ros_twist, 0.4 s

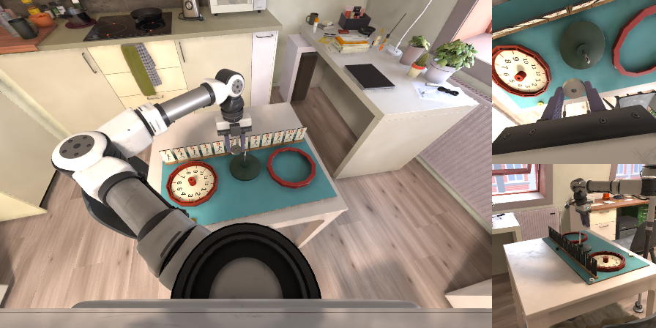R 674 37 929, -19 -4 -98, 20 -98 0, 40. Base. Head 0 54. Camera 243 0 1423, 59 0 -81, 0 -100 0

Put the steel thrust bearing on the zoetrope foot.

twist: {linear: {x: 0.056, y: -0.067, z: -0.076}, angular: {x: 0.00, y: 0.00, z: 0.00}}
gripper: {position: 0.030}
cmd_vel: {linear: {x: 0.000, y: 0.000}, angular: {z: 0.000}}
head: {pan: 0.00, tilt: 0.00}
